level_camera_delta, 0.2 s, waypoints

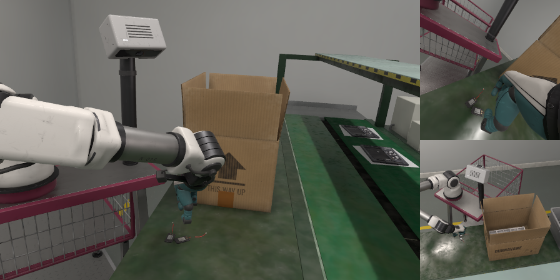R -46 424 689, 0 100 0, -25 0 97, 20, tips 16 22 107, 17 72 107, 6 43 74, -10 40 66. Camera 496, 1 31 95, 100 -5 0

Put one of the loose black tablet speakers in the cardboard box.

R500504501500500500499t500500500i499500500m500500500r500500499
